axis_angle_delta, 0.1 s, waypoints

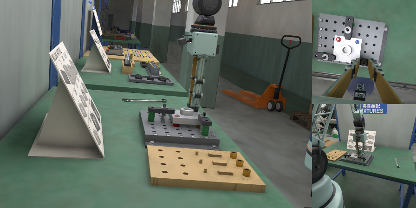R 650 30 94, 0 0 -100, 0 -100 0, 33. Camera 944 1317 351, -12 -97 -22, -99 10 10

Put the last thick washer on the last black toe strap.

position: -0.1 0.3 1.6; rotation: 0.88 -0.35 0.32 0.1
